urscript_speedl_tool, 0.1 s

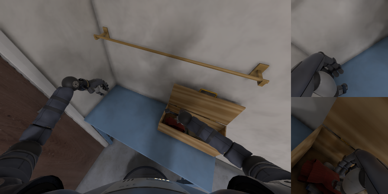R 238 727 357, -3 100 -5, 46 6 89, 20, tips 15 29 125, 21 64 125, 4 65 125, -13 65 122, -28 67 109. L -273 558 478, 14 99 8, -45 14 -88, 24, tips 15 -27 124, 21 -66 125, 4 -66 126, -13 -66 122, -28 -69 109. Base. Head 0 52. Camera 836, 0 79 61, 100 0 0

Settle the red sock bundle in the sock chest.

speedl(in_tool([0.027, 0.006, 0.052, 0.00, 0.00, 0.00]), a=5) # right
rq_move(201) # right
set_thumb([0.000, 0.000, 0.000]) # right
set_index([0.000, 0.000, 0.000]) # right
set_middle([0.000, 0.000, 0.000]) # right
set_ring([0.000, 0.000, 0.000]) # right
set_little([0.000, 0.000, 0.000]) # right
speedl(in_tool([0.000, 0.000, 0.000, 0.00, 0.00, 0.00]), a=5) # left
rq_move(190) # left
set_thumb([0.000, 0.000, 0.000]) # left
set_index([0.000, 0.000, 0.000]) # left
set_middle([0.000, 0.000, 0.000]) # left
set_ring([0.000, 0.000, 0.000]) # left
set_little([0.000, 0.000, 0.000]) # left
set_base([0.000, 0.000, 0.00])
set_head([0.00, 0.00])
